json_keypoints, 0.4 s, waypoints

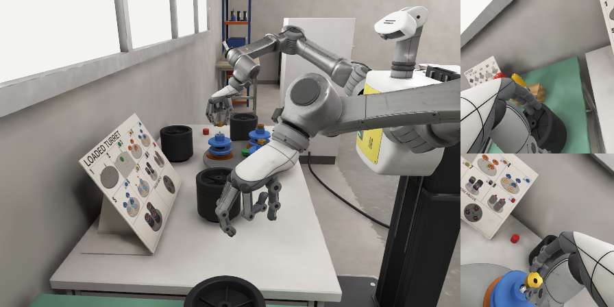R 632 -199 188, 0 0 -100, 100 7 0, 23, tips 15 30 134, 26 69 135, 7 70 136, -11 46 60. L 502 550 234, 0 0 -100, -84 -54 0, 71, tips 12 -8 134, 26 -94 135, 7 -94 136, -11 -44 71. Base. Camera 503 1058 568, 6 -92 -38, -100 -7 0
{"right": {"points": [631.9, -199.5, 307.9, 610.4, -200.8, 187.9, 653.1, -197.8, 187.8], "thumb": [15.2, 30.3, 134.1], "index": [25.7, 68.6, 135.5], "middle": [6.9, 70.0, 135.8], "ring": [-10.7, 46.3, 60.4]}, "left": {"points": [502.4, 549.7, 354.5, 464.3, 525.3, 234.5, 540.4, 574.4, 234.5], "thumb": [11.5, -7.5, 133.9], "index": [26.0, -94.3, 135.1], "middle": [6.9, -94.3, 135.6], "ring": [-10.7, -43.9, 70.8]}, "base": [0.0, 0.0, 0.000]}

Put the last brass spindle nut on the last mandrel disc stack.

{"right": {"points": [631.3, -201.8, 308.1, 617.3, -202.6, 188.2, 645.1, -200.7, 188.1], "thumb": [15.2, 57.3, 125.1], "index": [23.3, 55.3, 131.2], "middle": [6.4, 55.9, 129.8], "ring": [-10.6, 45.8, 60.4]}, "left": {"points": [501.9, 549.2, 354.9, 463.6, 524.9, 234.9, 540.0, 574.2, 234.9], "thumb": [11.4, -7.6, 133.8], "index": [26.0, -94.5, 135.1], "middle": [6.9, -94.4, 135.5], "ring": [-10.7, -44.0, 70.2]}, "base": [0.1, 0.0, 0.000]}
